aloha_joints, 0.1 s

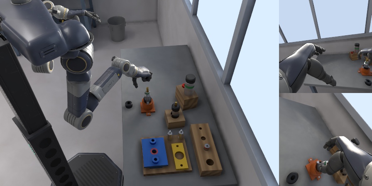R joints 37 -8 -50 105 -18 -59 18, 449 -125 171, 10 0 -100, 99 -7 10, 61, tips 15 9 124, 24 84 125, 6 85 125, -10 41 61, -22 39 56. L joints 63 10 -20 116 74 -97 -23, 403 231 381, 21 -61 -76, -87 23 -43, 96, tips 15 12 123, 21 -106 124, 4 -106 125, -13 -107 122, -28 -104 102. Torso joints 790. Base. Camera -222 -862 1085, 47 53 -71, 73 -68 -3
[1.106, 0.176, -0.349, 2.032, 1.288, -1.688, -0.400, 1.00, 0.015, 0.012, 0.123, 0.021, -0.106, 0.124, 0.004, -0.106, 0.125, -0.013, -0.107, 0.122, -0.028, -0.104, 0.102, 0.641, -0.144, -0.865, 1.839, -0.313, -1.027, 0.308, 0.63, 0.015, 0.009, 0.124, 0.024, 0.084, 0.125, 0.006, 0.085, 0.125, -0.010, 0.041, 0.061, -0.022, 0.039, 0.056, 0.790, 0.000, 0.000, 0.000]

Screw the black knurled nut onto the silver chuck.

[1.107, 0.175, -0.349, 2.033, 1.288, -1.689, -0.400, 1.00, 0.015, 0.012, 0.123, 0.021, -0.106, 0.124, 0.004, -0.106, 0.125, -0.013, -0.107, 0.122, -0.028, -0.104, 0.102, 0.573, -0.285, -0.709, 1.810, -0.131, -0.772, -0.046, 0.67, 0.015, 0.007, 0.124, 0.024, 0.086, 0.125, 0.006, 0.087, 0.125, -0.010, 0.041, 0.063, -0.021, 0.039, 0.057, 0.790, 0.000, 0.000, 0.000]
